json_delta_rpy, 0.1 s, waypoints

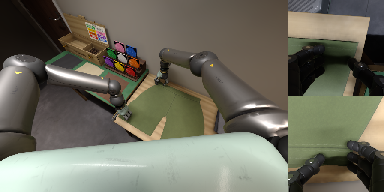R 673 -210 788, 0 -1 -100, 58 81 0, 40, tips 0 -30 145, 23 28 146, 0 28 146, -23 28 146. L 398 120 792, 0 1 -100, 58 81 1, 40, tips 0 30 145, 23 -28 146, 0 -28 146, -23 -28 146. Base. Head -5 58. Camera 125 -6 1478, 52 -5 -85, -9 -100 0

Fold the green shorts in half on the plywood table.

{"right": {"position": {"x": -0.1, "y": 0.2, "z": -4.3}, "rotation": {"roll": 0.0, "pitch": -0.2, "yaw": 0.5}, "thumb": {"thumb_x": 0.0, "thumb_y": 0.3, "thumb_z": 0.1}, "index": {"index_x": 0.0, "index_y": -0.6, "index_z": 0.2}, "middle": {"middle_x": 0.0, "middle_y": -0.6, "middle_z": 0.2}, "ring": {"ring_x": 0.0, "ring_y": -0.6, "ring_z": 0.2}}, "left": {"position": {"x": 0.2, "y": -0.1, "z": -3.4}, "rotation": {"roll": -0.8, "pitch": 0.2, "yaw": -0.1}, "thumb": {"thumb_x": 0.0, "thumb_y": -0.7, "thumb_z": -0.4}, "index": {"index_x": 0.0, "index_y": 0.0, "index_z": -0.3}, "middle": {"middle_x": 0.0, "middle_y": 0.0, "middle_z": -0.3}, "ring": {"ring_x": 0.0, "ring_y": 0.0, "ring_z": -0.3}}, "base": {"forward": 0.2, "left": 0.2, "turn_left": 0.1}, "head": {"pan": 0.4, "tilt": -0.2}}
